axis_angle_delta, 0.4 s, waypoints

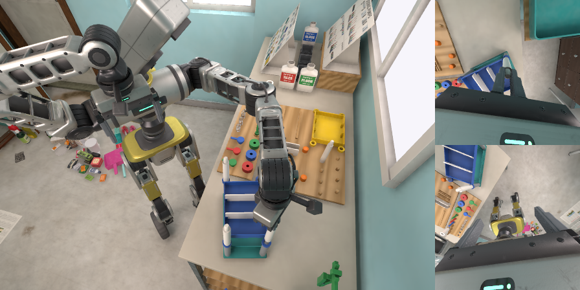R 282 -74 499, 0 0 -100, 0 -100 0, 110. L 605 122 309, 14 5 -99, 34 -94 0, 12. Base. Camera 737 -102 929, -54 30 -78, 52 85 -4

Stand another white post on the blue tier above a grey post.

right position: 0.0 0.0 0.0
left position: 0.0 0.0 -0.8; rotation: -0.77 -0.63 -0.03 0.6; gripper: 0.0
base: 0.0 0.0 0.0
